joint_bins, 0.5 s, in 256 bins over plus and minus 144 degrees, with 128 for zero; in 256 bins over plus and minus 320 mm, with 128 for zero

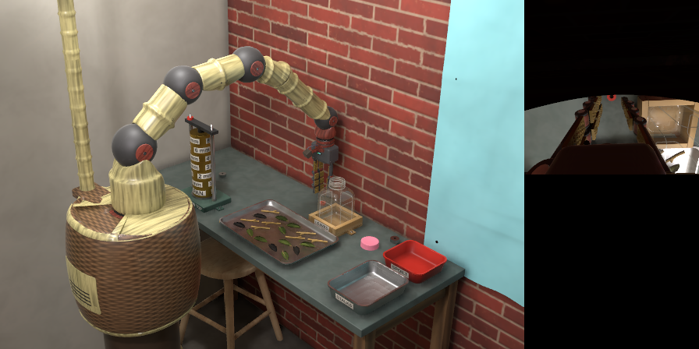R joints 6 49 26 59 0 46 -3, 760 -81 822, 1 0 -100, -6 -100 0, 40. Torso joints 260. Base. Camera -989 -1632 2046, 61 65 -45, 73 -68 0

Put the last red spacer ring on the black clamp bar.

128 131 128 126 128 127 128 78 128 128 128 128
